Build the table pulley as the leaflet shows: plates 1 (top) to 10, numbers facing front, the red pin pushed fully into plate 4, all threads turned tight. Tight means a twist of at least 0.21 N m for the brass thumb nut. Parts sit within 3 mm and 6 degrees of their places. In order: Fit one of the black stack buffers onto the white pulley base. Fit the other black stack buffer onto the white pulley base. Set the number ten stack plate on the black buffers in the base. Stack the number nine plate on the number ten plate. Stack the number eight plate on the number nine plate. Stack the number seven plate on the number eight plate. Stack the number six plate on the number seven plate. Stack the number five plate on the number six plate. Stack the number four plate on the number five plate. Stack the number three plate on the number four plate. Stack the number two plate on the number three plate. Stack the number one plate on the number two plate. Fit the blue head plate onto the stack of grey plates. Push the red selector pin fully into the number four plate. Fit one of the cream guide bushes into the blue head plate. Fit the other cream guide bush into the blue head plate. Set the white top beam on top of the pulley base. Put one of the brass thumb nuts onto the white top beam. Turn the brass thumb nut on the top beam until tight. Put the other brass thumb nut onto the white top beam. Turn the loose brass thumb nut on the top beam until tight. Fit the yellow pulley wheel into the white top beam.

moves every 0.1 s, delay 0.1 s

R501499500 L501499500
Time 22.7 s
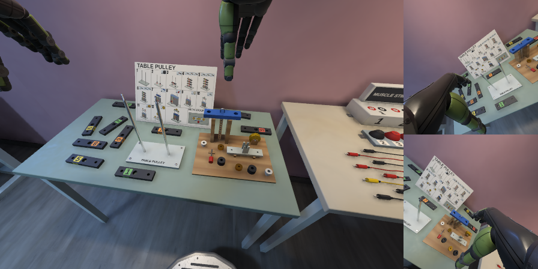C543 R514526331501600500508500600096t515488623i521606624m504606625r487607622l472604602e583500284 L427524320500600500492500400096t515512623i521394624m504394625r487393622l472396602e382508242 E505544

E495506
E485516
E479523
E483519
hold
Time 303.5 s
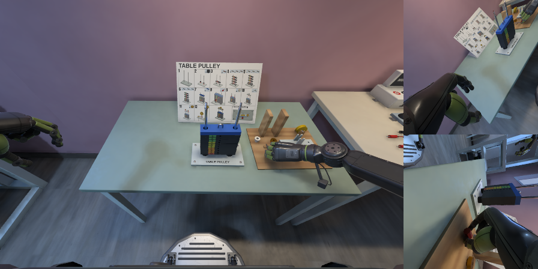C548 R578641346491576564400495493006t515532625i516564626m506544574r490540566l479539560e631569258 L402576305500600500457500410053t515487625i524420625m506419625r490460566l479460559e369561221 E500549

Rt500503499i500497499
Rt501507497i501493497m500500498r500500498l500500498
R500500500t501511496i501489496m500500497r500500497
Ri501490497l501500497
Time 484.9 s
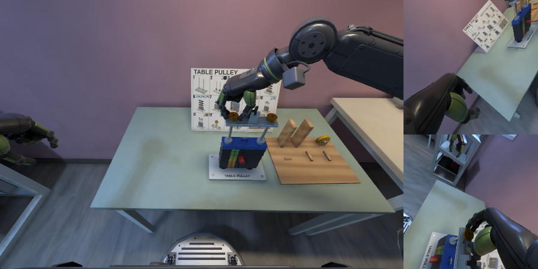C548 R524572332500600499408501539024t515526624i524565625m506565625r490540566l479539559e612537290 L402576305500600500458500409024t515480625i515426625m506457574r490460566l479461560e374532211 E500549

R501500499500542500500t502519494i498492497m500493497l501500497
R500499499500547500500t504518494i499491497r500500497l501500497
R499499500500548500500t505520494i498489497m500492497r500500497l501501498e482473507
R499499500501550500500t506523492i498487496m500490496r500500497l500500498
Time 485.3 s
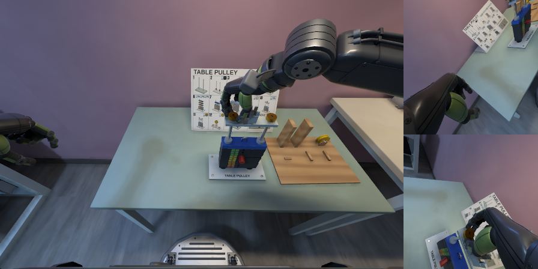C548 R524572332500600499456501590020t513529623i524564625m506563624r490540562l479539556e609527290 L401576305500600500458500409024t515480625i515426625m506457574r490460566l479461560e374532211 E500549

R499499500501552500500t506524491r500500497l500500498
R499499500500553500500t507526491i498485496m499488496r500500497l500500498e454473520
R499499501500554499500t507525492i498486496m499489496l500501498
R499499501500548499500t503513497i499493498m500494498r500500499l500500499e453480516
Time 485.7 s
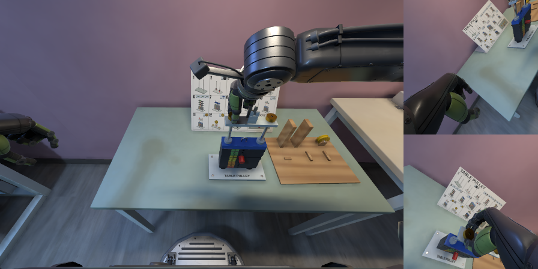C548 R524572332500600499523501597019t513529623i523564625m506563624r490540559l479540554e597519296 L402576305500600500458500409024t515480625i515426625m506457574r490460566l479461560e374532211 E500549

R499499500500537499500t500501500i500501500m501501500r500500501l500500501e463480507
Rt501498500i500503500m501503500r500500502e479483499
R500500500500494500500t502497500i500504500m500504500
R501500500499473500500
